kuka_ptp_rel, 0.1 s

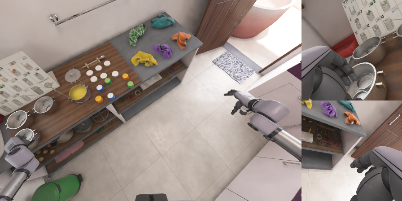R joints -31 78 117 37 -38 46, 431 -477 219, 0 0 -100, 100 0 0, 96, tips 15 -12 123, 26 105 124, 5 106 125, -16 106 122, -40 102 103. L joints -36 57 72 -20 -35 120, 267 772 95, 13 30 -95, -40 -86 -33, 32, tips 15 -23 125, 23 -70 125, 5 -70 125, -13 -71 121, -33 -71 109. Torso joints 569. Base. Camera 216 -2 856, 36 -1 -93, -3 -100 0

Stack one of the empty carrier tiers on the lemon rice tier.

R: PTP_REL {A1 -0.34, A2 0.41, A3 -0.08, A4 -0.20, A5 0.39, A6 0.50}
L: PTP_REL {A1 2.32, A2 -2.11, A3 -2.10, A4 -1.58, A5 1.11, A6 -1.26}
L: GRIP(31.8)
